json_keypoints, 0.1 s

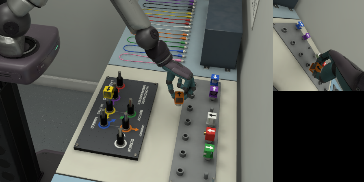R 626 16 124, 7 -29 -95, 97 24 0, 21, tips 15 28 124, 23 64 125, 6 64 125, -10 43 56, -22 41 51. Base. Camera 679 -925 915, -16 75 -64, 98 22 0
{"arm": {"points": [617.0, 50.6, 238.2, 605.8, 10.7, 123.8, 645.4, 20.4, 123.8], "thumb": [15.2, 28.1, 123.8], "index": [23.2, 64.1, 125.3], "middle": [6.2, 63.5, 124.9], "ring": [-10.5, 43.3, 55.5], "little": [-21.9, 41.5, 50.7]}, "base": [0.0, 0.0, 0.000]}

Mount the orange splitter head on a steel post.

{"arm": {"points": [600.4, 37.1, 244.3, 582.5, 2.0, 130.3, 608.0, -1.7, 130.3], "thumb": [16.2, 40.2, 120.5], "index": [22.5, 56.9, 123.3], "middle": [5.6, 56.0, 122.1], "ring": [-10.2, 42.8, 55.6], "little": [-21.5, 41.4, 50.7]}, "base": [-0.1, 0.2, 0.000]}
